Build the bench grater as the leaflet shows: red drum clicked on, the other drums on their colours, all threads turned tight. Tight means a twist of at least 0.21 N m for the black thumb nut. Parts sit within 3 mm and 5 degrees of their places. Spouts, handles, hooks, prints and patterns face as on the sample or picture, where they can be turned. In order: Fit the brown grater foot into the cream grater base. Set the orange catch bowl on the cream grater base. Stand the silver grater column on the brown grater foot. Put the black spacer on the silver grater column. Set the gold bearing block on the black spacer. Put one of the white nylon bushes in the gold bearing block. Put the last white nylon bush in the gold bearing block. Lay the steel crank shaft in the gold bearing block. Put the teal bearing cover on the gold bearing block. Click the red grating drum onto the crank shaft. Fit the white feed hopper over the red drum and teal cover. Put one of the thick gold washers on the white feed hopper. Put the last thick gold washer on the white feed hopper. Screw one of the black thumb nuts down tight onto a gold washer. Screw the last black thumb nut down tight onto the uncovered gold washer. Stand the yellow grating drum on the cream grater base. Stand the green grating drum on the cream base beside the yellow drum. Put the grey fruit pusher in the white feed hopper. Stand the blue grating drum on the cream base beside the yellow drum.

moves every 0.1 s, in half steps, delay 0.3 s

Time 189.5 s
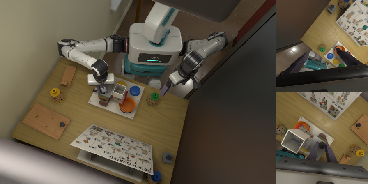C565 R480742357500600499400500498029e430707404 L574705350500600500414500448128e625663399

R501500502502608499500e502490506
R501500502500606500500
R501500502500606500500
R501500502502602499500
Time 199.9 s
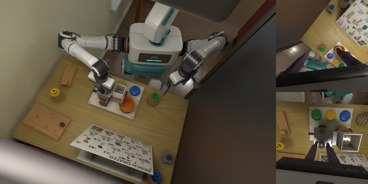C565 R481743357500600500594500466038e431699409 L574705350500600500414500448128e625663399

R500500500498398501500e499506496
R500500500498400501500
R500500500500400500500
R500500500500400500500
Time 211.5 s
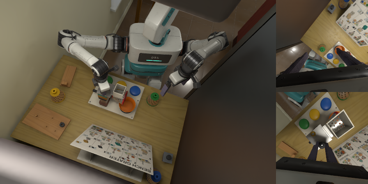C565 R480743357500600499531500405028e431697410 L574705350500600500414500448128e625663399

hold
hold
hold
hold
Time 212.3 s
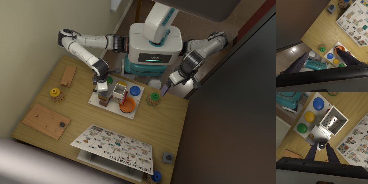C565 R480743357499600499523499403038e432696411 L574705350500600500414500448128e625663399

R500500500500394500500e499506496
R500500500501394502500
R500500500500394500500
R500500500500394500500
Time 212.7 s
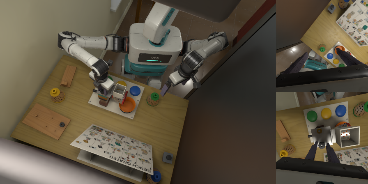C565 R481743357500600499585500448038e431699409 L574705350500600500414500448128e625663399

R499500498500394500500e499506496
R500500500500394500500
R500500500500394500500
R498500501500394500500
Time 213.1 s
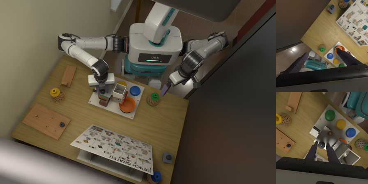C565 R480743357500600499597501526038e431701408 L574705350500600500414500448128e625663399

R500500500500394500500e499506496
R500500500501394502500
R500500500501394502500
R500500500500396500500e499508496
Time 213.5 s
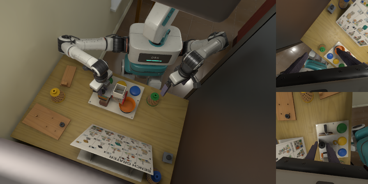C565 R480743357500600499548501588038e430703407 L574705350500600500414500448128e625663399

R499500498500396500500
R500500500500394500500
R500500500500394500500e500504497
R500500500500394500500
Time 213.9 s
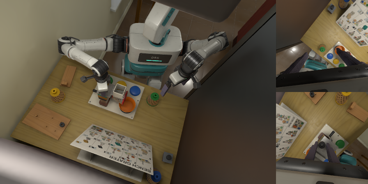C565 R480743357500600499470500595038e430704405 L574705350500600500414500448128e625663399

R500500500500394500500
R500502500501394502500
R500500500501394502500e501504494
R500500500500400500483
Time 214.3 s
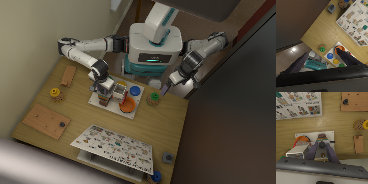C565 R480743357500600499410500544038e430706405 L574705350500600500414500448128e625663399

R498500501500434500500
R498500501500470500500
R500500500500490500500
hold
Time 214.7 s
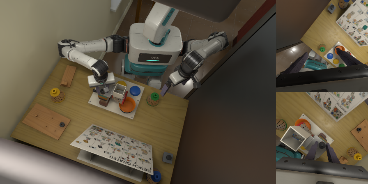C565 R480743357500600499404500471038e430708403 L574705350500600500414500448128e625663399

hold
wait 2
R500500500498544501500
R500500500500590500500e500490507
R500500500500492500500
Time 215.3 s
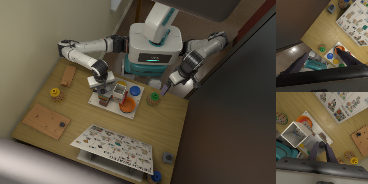C565 R480743357500600500407500464029e430708403 L574705350500600500414500448128e625663399

hold
hold
hold
R500500500500496500492
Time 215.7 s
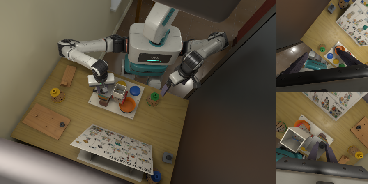C565 R480743357500600499403500474029e430708403 L574705350500600500414500448128e625663399

hold
R500500500500500500500
R500500500500504500500
R500500500500506500500
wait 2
R500500500500502500510
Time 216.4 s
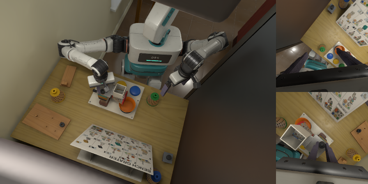C565 R480743357500600499404500473029e430708403 L574705350500600500414500448128e625663399

hold
hold
hold
hold
hold
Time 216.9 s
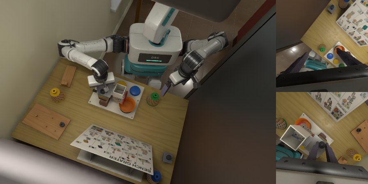C565 R480743357500600499403500474039e430708403 L574705350500600500414500448128e625663399

hold
hold
hold
hold
hold
R500500500500500500482
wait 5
R500500500500502500500
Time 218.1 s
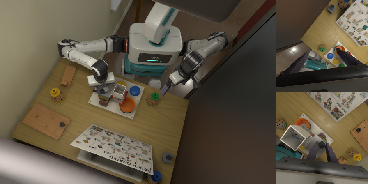C565 R480743357500600499403500475029e430708403 L574705350500600500414500448128e625663399

R500500500500510500500
R500500500500516500500
R500500500500516500500
R500500500500514500500
hold
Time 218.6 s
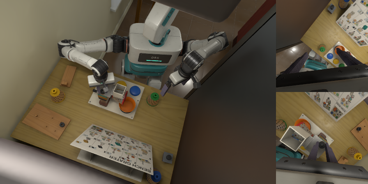C565 R480743357500600499402500479028e430708403 L574705350500600500414500448128e625663399

hold
hold
R500500500500516500500
R500500500500526500500
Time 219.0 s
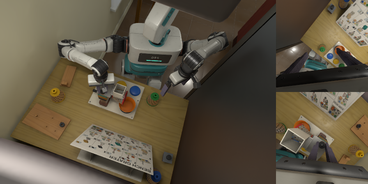C565 R480743357500600499401500485028e430708403 L574705350500600500414500448128e625663399

R500500500500520500500
hold
hold
R500500500500506500511
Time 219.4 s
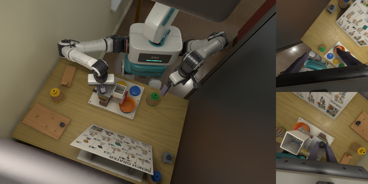C565 R480743357500600499400500494028e430708403 L574705350500600500414500448128e625663399

hold
R500500500500504500500
hold
hold
hold
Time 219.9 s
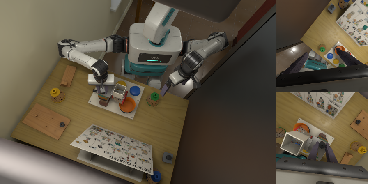C565 R480743357500600499400500496038e430708403 L574705350500600500414500448128e625663399

R500494500
R500488500e502486503
R500480500e505478506
R497472500e506474508
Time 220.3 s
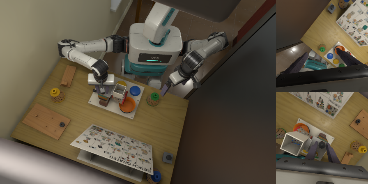C565 R480743357500600499400500497039e430708403 L574705350500600500414500448128e625663399

R487472492500508500500e506476508
R478474484500520500505e504476509
R461486475500534500500e501484512
R446500465500546500500e497498510
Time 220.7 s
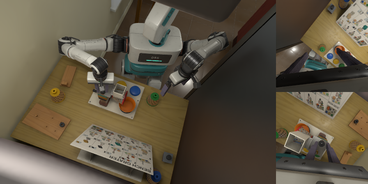C565 R480738357500600499400500498039e431704404 L574705350500600500414500448128e625663399

R439518459500556500500e494510505
R435534457500560500500e491516504
R432548456498560501500
R432556456498562501500
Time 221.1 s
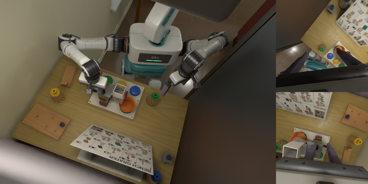C565 R470736351500600500404500527044e431701406 L574705350500600500414500448128e625663399

R433558458500562500500
R433558455498560501500
R433560455498560501500
R435560457498560501500
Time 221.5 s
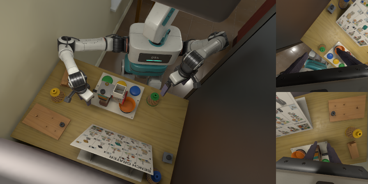C565 R455747341500600500427500568044e429705407 L574705350500600500414500448128e625663399

R432558456498560501500
R433558455498560501500e509508476
R433558455498562501500e514502469
R435556457498560501500
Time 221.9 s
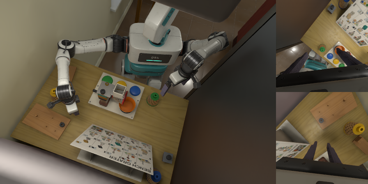C565 R440760331500600500466500594044e429709404 L574705350500600500414500448128e625663399

R441552459498554501500
R451546465498546501500
R466532475498532501500
R481518484498518501500
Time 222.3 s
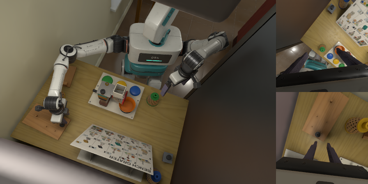C565 R425773322500600501512499599044e432711398 L574705350500600500414500448128e625663399

R491506492498508501500
R496502495
R499500498500500500500
hold
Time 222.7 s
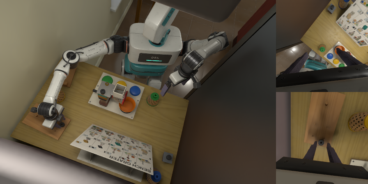C565 R419779318500600500533500594044e436714391 L574705350500600500414500448128e625663399

hold
R502504499
R500510497
R500518497
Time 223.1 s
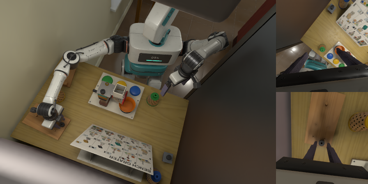C565 R418779317500600500533500594044e436714390 L574705350500600500414500448128e625663399

R500526497
R502530499
R502528499
R500520500
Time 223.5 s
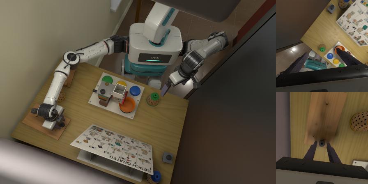C565 R418782317500600500533500594044e436715390 L574705350500600500414500448128e625663399

R500510500
R500504500
R500502500
R500502500498500501474
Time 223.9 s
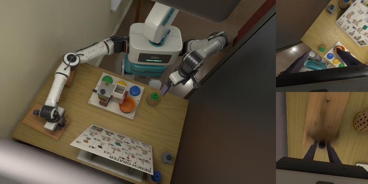C565 R419787317500600500533500594044e436717390 L574705350500600500414500448128e625663399

R500500500
hold
hold
hold
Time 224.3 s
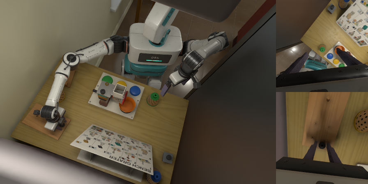C565 R419788316500600499533501594044e435718390 L574705350500600500414500448128e625663399

hold
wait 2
R500488500
R502472503500498500500
R513452510500492500500
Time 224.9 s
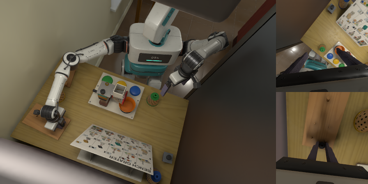C565 R419788317499600499533501594029e435718390 L574705350500600500414500448128e625663399

R523438520502484499500
R539430531502474499500
R551430541500464500500
R561432551500458500500
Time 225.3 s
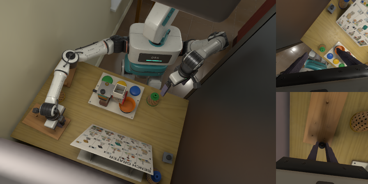C565 R420780318499600499529501596029e435715392 L574705350500600500414500448128e625663399

R565434556502456499500e483482540
R568436557503454498500
R569436555503454498500
R568436557502454499500
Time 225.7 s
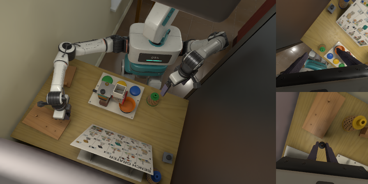C565 R432765328499600498501502600029e430711402 L574705350500600500414500448128e625663399

R568436557503454500500
R568436557504454499500
R569436555503454498500
R568440557503454498500e507470510
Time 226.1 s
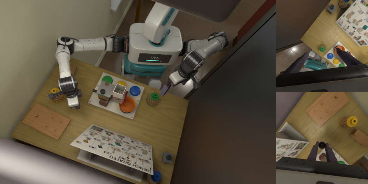C565 R447750340499600498467501594029e427709409 L574705350500600500414500448128e625663399

R568444557502454499500e510462513
R572456559502452499500e510466513
R576472561502450499500e507474510
R576490561503450498500e505484506
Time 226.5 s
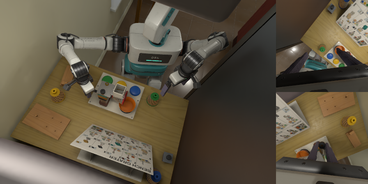C565 R461737352500600499437500577029e428704411 L574705350500600500414500448128e625663399

R572506559503454498500
R559516548503462498500
R544520535503472498500
R524522519502484499500
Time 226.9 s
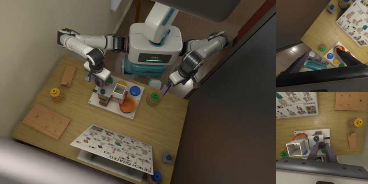C565 R477732366499600499413500549029e430698413 L574705350500600500414500448128e625663399

R510520507500492497500
R504514502
R500508500
hold
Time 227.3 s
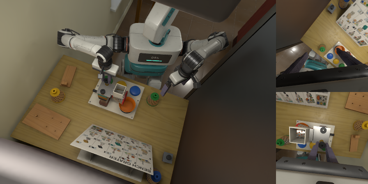C565 R485736372500600500405500533029e430698413 L574705350500600500414500448128e625663399

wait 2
R502500499
R502502499
R502506499498500501500
R499508498
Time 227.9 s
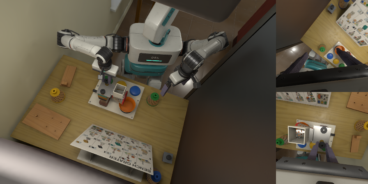C565 R485738372501600500405501532029e429700413 L574705350500600500414500448128e625663399

R499508498
R502510499501502502500
R502510499
R500510500
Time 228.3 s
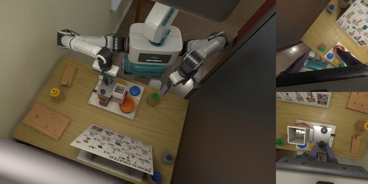C565 R485739372500600499405500532029e429700413 L574705350500600500414500448128e625663399

R498508501
R500506500
hold
R500500500
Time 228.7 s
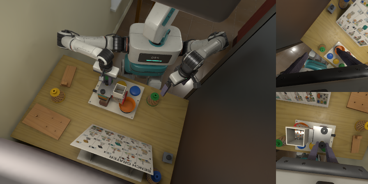C565 R485741372499600500406499533029e429701413 L574705350500600500414500448128e625663399

hold
hold
R500500500500542500500e500492507
R500500500500584500500
R500502500500596500500
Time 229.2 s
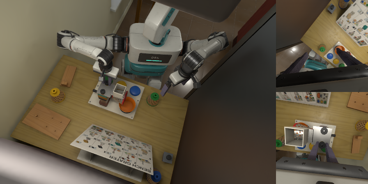C565 R485742372500600500406500533029e428701413 L574705350500600500414500448128e625663399

R500502500500598500500e500490510
R500502500500598500500
R500502500498598501500
R500502500500598500500e503490510
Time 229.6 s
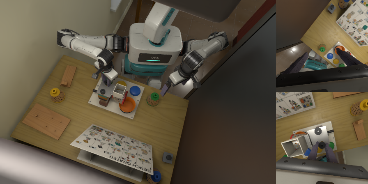C565 R485742372500600500433500574029e429700414 L574705350500600500414500448128e625663399

R499502498500600500500e501498504
R499502498498600501500
R500502500498598501500
R500502500500598500500
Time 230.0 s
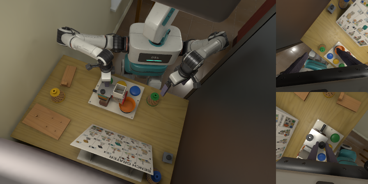C565 R485742372500600500501500600029e429697416 L574705350500600500414500448128e625663399

R500502500498598501500e498500501
R500502500498598501500
R500502500500600500500e498506497
R500502500500600500500
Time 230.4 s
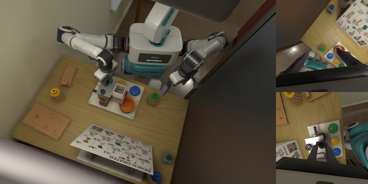C565 R485742372500600500570500572029e429697417 L574705350500600500414500448128e625663399

R500502500498598501500
R500502500498598501500e500500500
R500502500500600500500
R500502500500600500500
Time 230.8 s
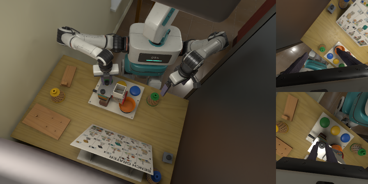C565 R485742372500600500600500504029e429698416 L574705350500600500414500448128e625663399

R500502500500598500500e499502498
R500502500500598500500
R500502500500598500500
R500502500500600500500e499504498
